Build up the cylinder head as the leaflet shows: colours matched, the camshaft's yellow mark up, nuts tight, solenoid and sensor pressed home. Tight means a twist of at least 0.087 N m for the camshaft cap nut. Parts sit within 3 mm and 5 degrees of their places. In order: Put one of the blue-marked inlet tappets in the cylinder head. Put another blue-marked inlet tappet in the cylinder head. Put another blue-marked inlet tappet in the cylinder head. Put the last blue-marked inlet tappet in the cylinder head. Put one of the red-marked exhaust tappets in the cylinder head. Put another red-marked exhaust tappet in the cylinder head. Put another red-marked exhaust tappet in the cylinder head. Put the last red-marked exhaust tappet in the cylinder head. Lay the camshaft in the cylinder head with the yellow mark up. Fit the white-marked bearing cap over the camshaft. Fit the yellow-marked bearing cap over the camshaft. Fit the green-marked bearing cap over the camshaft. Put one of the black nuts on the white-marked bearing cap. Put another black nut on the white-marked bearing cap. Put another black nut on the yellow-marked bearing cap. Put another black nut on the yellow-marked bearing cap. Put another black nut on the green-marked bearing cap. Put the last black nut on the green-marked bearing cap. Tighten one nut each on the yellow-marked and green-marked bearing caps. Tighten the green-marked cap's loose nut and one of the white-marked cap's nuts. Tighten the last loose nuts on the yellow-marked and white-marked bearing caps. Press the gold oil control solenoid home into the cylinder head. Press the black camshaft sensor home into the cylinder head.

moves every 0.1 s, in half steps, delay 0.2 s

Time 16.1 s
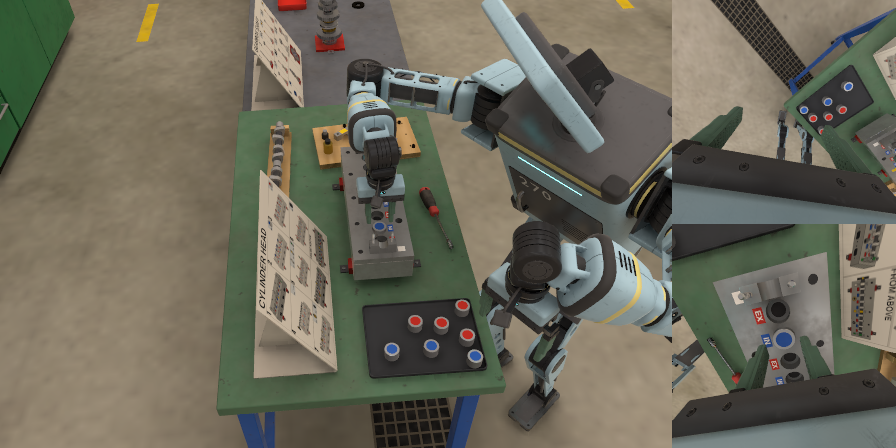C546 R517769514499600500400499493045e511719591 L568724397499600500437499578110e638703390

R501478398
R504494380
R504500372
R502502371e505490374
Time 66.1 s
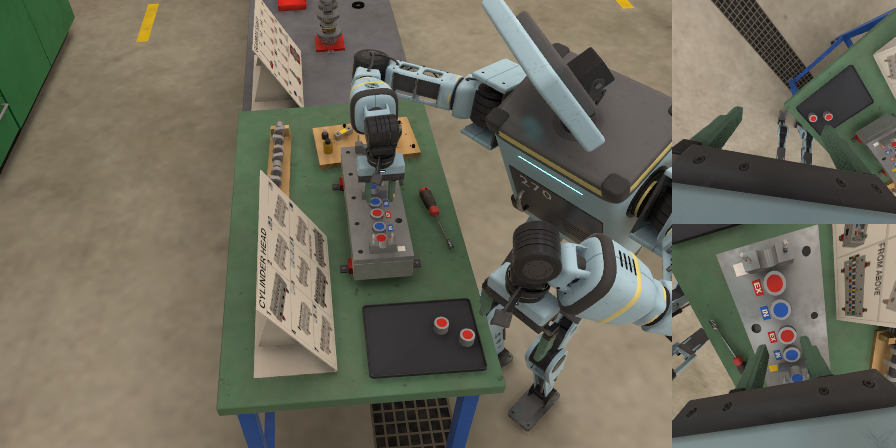C546 R518761522499600500400499493045e514717598 L568724398499600500437499578110e638703390

R557500380e475484362
R559500379e489484361
R558502382
R555504381
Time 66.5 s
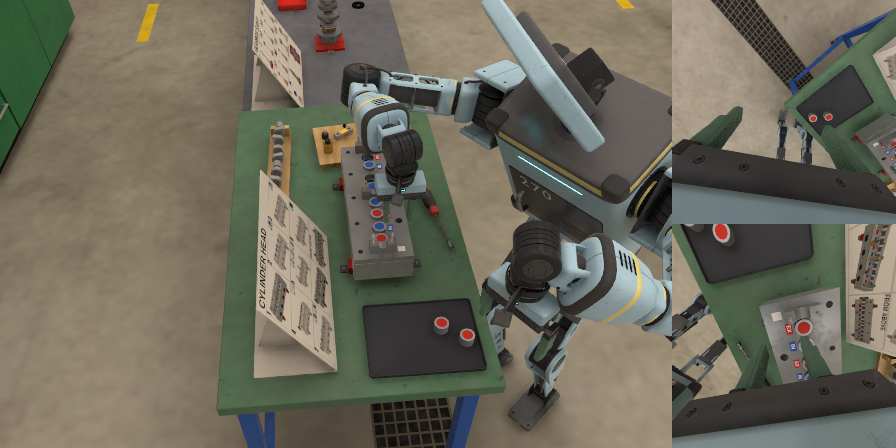C546 R529758499499600501400499493045e507713572 L568724397499600500437499578110e638703390

R556520383
R551536389
R546560400
R536582421e529536421
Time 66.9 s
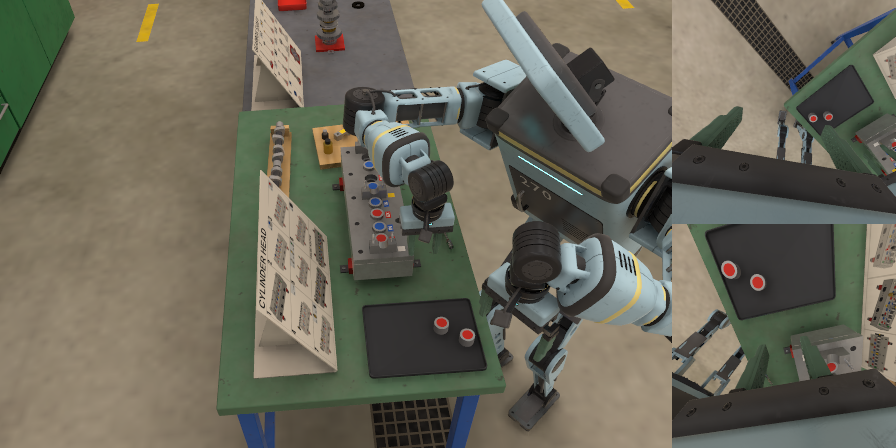C546 R540759477499600501400499493045e509712542 L568724397500600500437499578110e638703390

R525596444
R514596467
R506584484
R503568493
